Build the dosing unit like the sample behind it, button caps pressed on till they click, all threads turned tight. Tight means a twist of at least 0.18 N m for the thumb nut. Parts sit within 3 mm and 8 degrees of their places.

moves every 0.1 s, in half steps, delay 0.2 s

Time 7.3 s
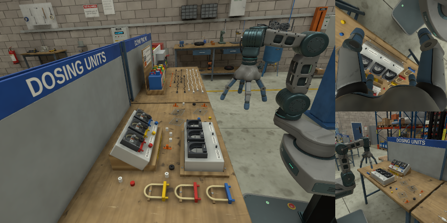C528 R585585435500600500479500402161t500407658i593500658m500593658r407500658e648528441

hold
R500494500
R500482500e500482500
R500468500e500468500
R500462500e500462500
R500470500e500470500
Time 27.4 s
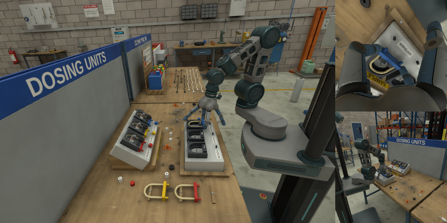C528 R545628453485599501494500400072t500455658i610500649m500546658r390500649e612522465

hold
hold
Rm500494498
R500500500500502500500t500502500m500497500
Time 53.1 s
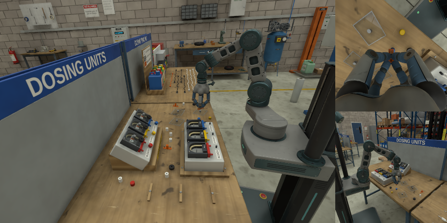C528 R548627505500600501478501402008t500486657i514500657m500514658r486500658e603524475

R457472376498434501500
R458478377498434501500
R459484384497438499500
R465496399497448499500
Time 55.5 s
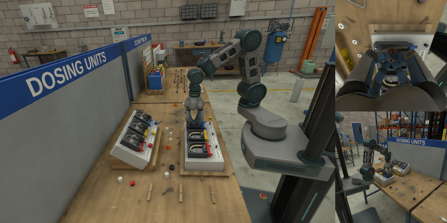C528 R530627453500600499566499425008t500486657i514500657m500514658r486500658e591524462

hold
Rt500507497i490500495m500489495r511500494
R500498500500502500500t500503499i496500498m500495498r505500498
Rt500499500i501500500m500501500r499500500
Rt500497500i503500500m500503500r497500500
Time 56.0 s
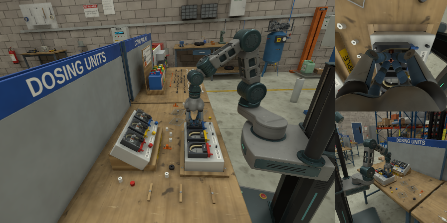C528 R530629453500600499566499425008t500486657i514500657m500514658r486500658e590524462

Rt500496500i504500500m500504500r496500500
hold
Ri502500500
R500498500t500496500i504500500m500504500r496500500
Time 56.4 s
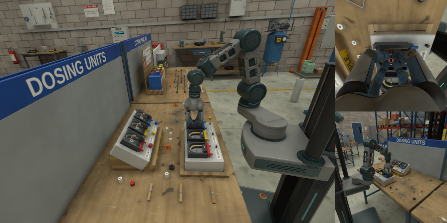C528 R530628453500600499565499424014t500483658i516500657m500516658r483500658e591524462

R500484500t500488500i512500500m500513499r488500500
R499468503500502500500i512500500m500512499
R498460513500506500500
R495462525500514500500
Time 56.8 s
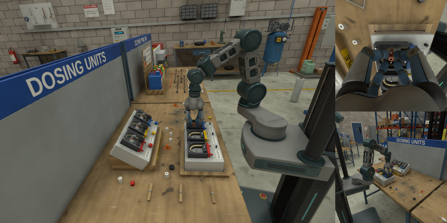C528 R530626454500600499565499424031t500475658i524500658m500524658r476500658e591524462

R488474554502528499500
R482486582502540499500
R478500609503552501500
R475508624503562501500e475516534
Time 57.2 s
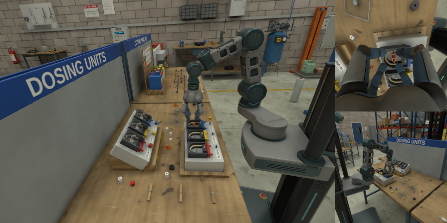C528 R529619462500600500553500415042t500470658i530500657m500531657r470500658e594523464

R473516629503566501500
R474520631502566504500
R471524630502564504500
R471524630504564503500
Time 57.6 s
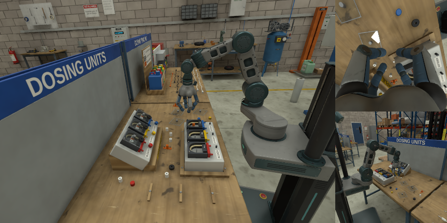C528 R523621488500600501511501401042t500470658i530500657m500531657r470500658e588526470

R472526628504564503500
R471528626504564503500
R472530628502566504500
R470530629503566505500
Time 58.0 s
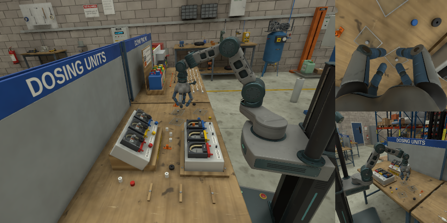C528 R518626515499600502464502407042t500470658i530500657m500531657r470500658e578532481

R470532629505564504500
R473532625505562504500
R474530613503556505500
R477528598503550505500
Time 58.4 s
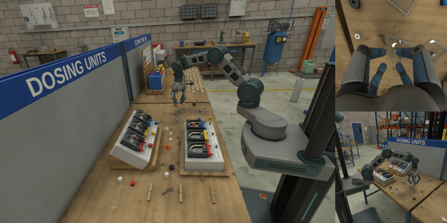C528 R512633543499600504425501434042t500470658i530500657m500531657r470500658e567544495

R481526571502536504500
R486522546503524501500
R492512523503512501500
hold
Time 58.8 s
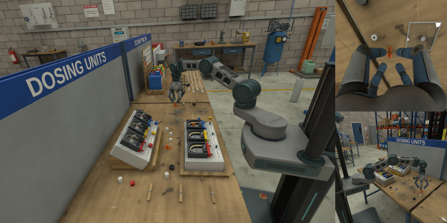C528 R508639561498600504408500461042t500470658i530500657m500531657r470500658e559561506

hold
hold
hold
hold
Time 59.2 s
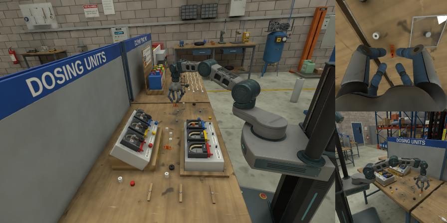C528 R508640563498600506407500464042t500470658i530500657m500531657r470500658e557565507

R497514499495494498500t500506500i495500500m500495500r506500499
R496528497489488497500
R497536499491488496500t500506500i495500500r506500500
R500534500t500506500i495500500m500495500r505500500
R500524500t500506500i495500500m500495500r505500500
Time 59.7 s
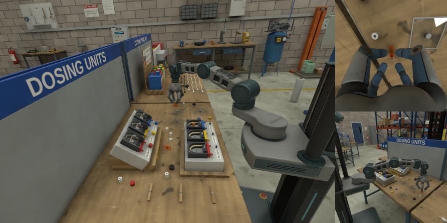C528 R507643563499600502408500460035t500474658i527500658m500528657r473500657e556570508

R500514500t500506500i495500500m500495500r505500500
R500506500500502500500t500506500i495500500m500495500r505500500
Rt500506500i495500500m500495500r505500500
Rt500506500i495500500m500495500r505500500
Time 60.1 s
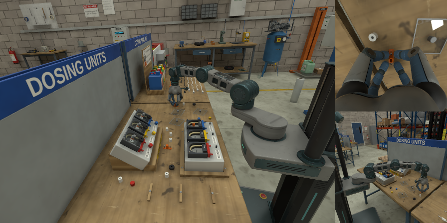C528 R507648563500600500409500458023t500481658i522500658m500522657r479500657e555574509

Rt500506499i495500500m500495500r505500500
Rt500506499i495500500m500495500r505500500
Rt500502499i498500499m500498499r502500499
Rt500505497i494500496m500494496r506500496
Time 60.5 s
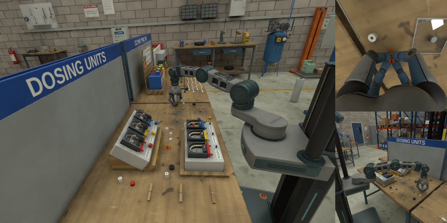C528 R507648563500600500409500459011t500487658i517500658m500518658r484500658e555575509

Rt500508495i490500494m500489494r511500494
R500498500t500509495i489500494m500487493r512500493
R502486499500498500500
R502472495500496500500
